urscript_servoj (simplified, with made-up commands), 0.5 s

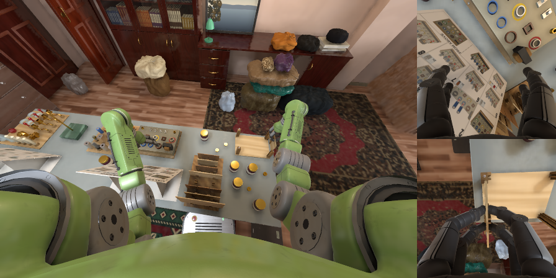R joints 23 25 29 40 38 -114 -69, 574 -406 139, 0 1 -100, 11 99 1, 0, tips 18 -6 146, 18 8 146, -18 8 146, -18 -6 146. L joints 24 -26 76 60 125 142 -127, 428 351 220, 0 0 -100, 67 -74 0, 126, tips 18 74 147, 18 -74 147, -18 -74 147, -18 74 147. Torso joints 843. Base. Camera 102 1 878, 52 1 -85, 2 -100 0
right: servoj([0.4029, 0.4316, 0.5016, 0.6992, 0.6671, -1.9983, -1.2012])
right: rq_move(255)
right: set_thumb([0.018, -0.006, 0.146])
right: set_index([0.018, 0.008, 0.146])
right: set_middle([-0.018, 0.008, 0.146])
right: set_ring([-0.018, -0.006, 0.146])
left: servoj([0.4183, -0.4520, 1.3264, 1.0461, 2.1767, 2.4728, -2.2127])
left: rq_move(0)
left: set_thumb([0.018, 0.074, 0.147])
left: set_index([0.018, -0.074, 0.147])
left: set_middle([-0.018, -0.074, 0.147])
left: set_ring([-0.018, 0.074, 0.147])
set_torso([0.843])
set_base([0.000, 0.000, 0.0000])

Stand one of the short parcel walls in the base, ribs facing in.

right: servoj([0.4044, 0.5158, 0.3320, 0.6282, 0.5572, -1.7755, -1.3133])
right: set_thumb([0.018, 0.015, 0.133])
right: set_index([0.018, -0.024, 0.126])
right: set_middle([-0.018, -0.023, 0.126])
right: set_ring([-0.018, 0.025, 0.126])
set_base([0.000, 0.000, 0.0001])
